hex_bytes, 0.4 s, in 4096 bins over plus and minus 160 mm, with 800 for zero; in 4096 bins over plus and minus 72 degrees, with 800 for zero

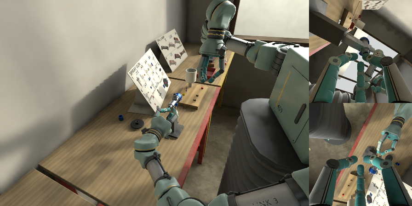R 188 323 621, -15 96 -23, -88 -3 48, 16, tips 0 -16 146, 14 8 147, -14 8 147. L 47 487 627, 45 2 89, -77 -49 40, 13, tips 0 13 146, 13 -8 146, -14 -7 147. Base. Camera 644, -3 57 82, 100 6 0

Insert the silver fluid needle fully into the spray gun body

800800800800800800E2980080080080080080080080080080180A723800800800E4480080880D800800800800800800800800800
